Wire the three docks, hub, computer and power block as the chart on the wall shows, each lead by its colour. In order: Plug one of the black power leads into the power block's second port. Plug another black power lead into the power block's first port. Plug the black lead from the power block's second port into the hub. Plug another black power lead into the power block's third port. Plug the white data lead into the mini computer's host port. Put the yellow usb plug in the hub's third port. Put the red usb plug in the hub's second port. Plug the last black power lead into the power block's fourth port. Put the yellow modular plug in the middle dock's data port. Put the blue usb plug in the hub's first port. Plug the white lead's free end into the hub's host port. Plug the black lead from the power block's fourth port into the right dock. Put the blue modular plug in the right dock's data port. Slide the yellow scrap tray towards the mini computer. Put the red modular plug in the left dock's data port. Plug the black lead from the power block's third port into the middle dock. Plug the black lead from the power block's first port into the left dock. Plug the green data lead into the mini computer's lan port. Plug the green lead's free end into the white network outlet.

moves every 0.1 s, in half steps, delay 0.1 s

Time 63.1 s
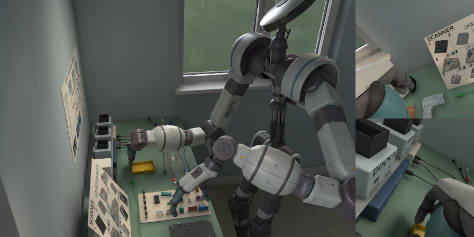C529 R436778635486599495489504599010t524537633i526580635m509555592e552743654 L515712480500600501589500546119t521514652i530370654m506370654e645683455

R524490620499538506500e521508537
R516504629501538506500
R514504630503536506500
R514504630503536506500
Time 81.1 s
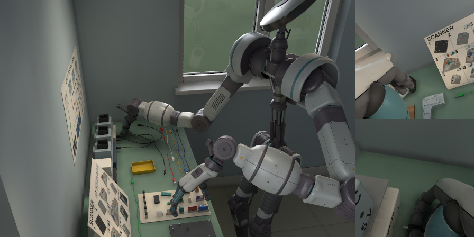C529 R410789724466588466498535593000t524544633i529571636m509556578e538735675 L515712480500600500589500546119t521514652i530370654m506370654e645683455

Ri501492496
hold
R496500499499490504500
R486502499499476514500
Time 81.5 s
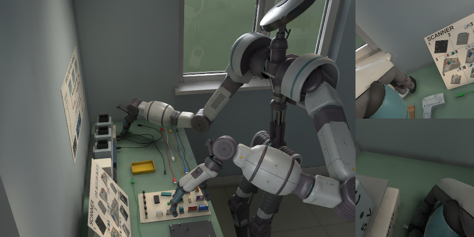C529 R410789724465587466498536593000t525544633i527571636m509556578e538735675 L515712480500600500589500546119t521514652i530370654m506370654e645683455

R482502499499474516500t502509496i502491495
R481500497498484511500t502511495i502489494m500500501
R483498497t502512494i502488493
R487500496
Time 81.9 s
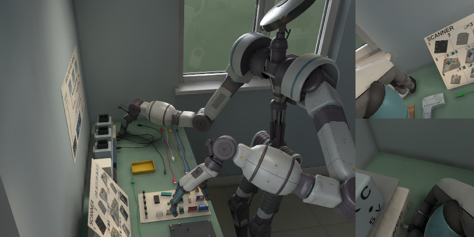C529 R406789723464584460482536592000t525544633i527571635m509556578e540736678 L515712480500600500589500546119t521514652i530370654m506370654e645683455

R491500498t502508497i502492496m500500499
R491498498
R491498498t502509496i502491495
Rt502510495i502489494
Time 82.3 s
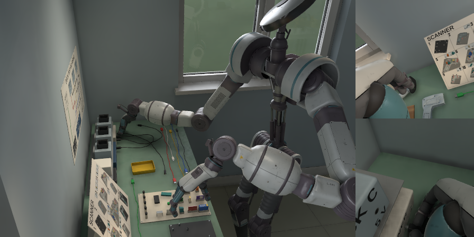C529 R405789723464584460482536592000t525544633i528571636m509556578e538735678 L515712480500600500589500546119t521514652i530370654m506370654e645683455

Rt502512494i502488493m500500501
Rt502514493i502486492
Rt503516492i503484491
R495500497t504517491i504483490
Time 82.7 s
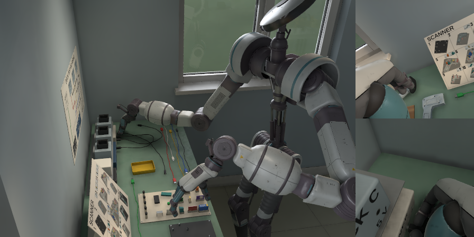C529 R404789723464584460482536592000t525544633i527571635m509556579e538735678 L515712480500600500589500546119t521513652i530370654m506370654e645683455

R491500496
R485500495t503517491
R482500493
R482500493
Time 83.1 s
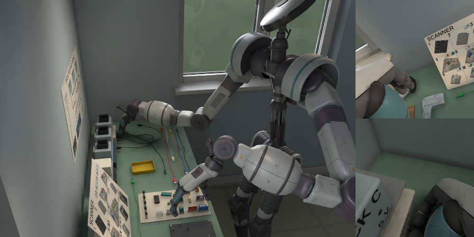C529 R403789722464584460482536592000t524544633i527571635m509556579e537734678 L515712480500600500589500546119t521514652i530370654m506370654e645683455

hold
hold
hold
hold
R498500498t502509496i502491495
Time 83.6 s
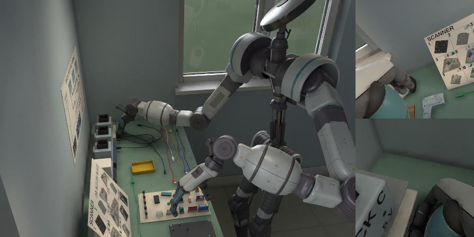C529 R402789722463584460482536592000t524544633i527571635m509556579e536734678 L515712480500600500589500546119t521514652i530370654m506370654e645683455

R500502500t499500500i500499500
R502502500t500499500i500501500
R504500499
R521492502500502500500t500499500i500501500
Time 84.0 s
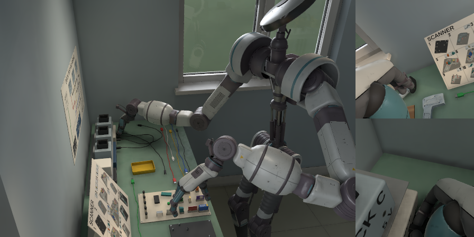C529 R402789722463584460482536592001t524543633i527572636m509556579e536734678 L515712480500600500589500546119t521513652i530370654m506370654e645683455

R540480507502508500500t500498500
R557458514504520499500t500495500i499504499m500500501
R564442517506534501500t500493500i499509499m500499506
R571450530510544500500t500495500i499507499m500498509
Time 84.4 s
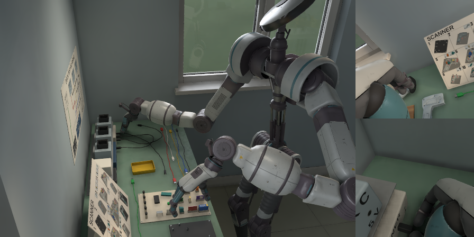C529 R409785724461584463488535593004t524541633i527574636m509556579e542737676 L515712480500600501589500546119t521514652i530370654m506370654e645683455

R574470539510550498500m500498509
R574488549509552496500m500500507e523514469
R573498556511554494500m500501505e514510475
R572502558511554492500e506506479
